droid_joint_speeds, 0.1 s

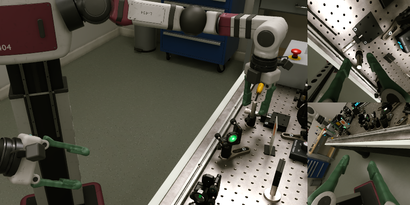R joints 58 0 42 -114 87 160, 527 98 116, -11 85 -51, 56 -37 -74, 50. L joints 21 78 43 -112 96 -109, 354 615 72, 0 0 -100, 93 36 0, 42. Torso joints 767. Camera 1044 104 582, -81 24 -53, 28 96 1

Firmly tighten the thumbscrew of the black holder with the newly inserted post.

[0.00, 0.00, 0.00, 0.00, 0.00, 0.00, 0.50, 0.09, 0.31, 0.22, 0.18, 0.34, 0.14, 0.58, 0.000]
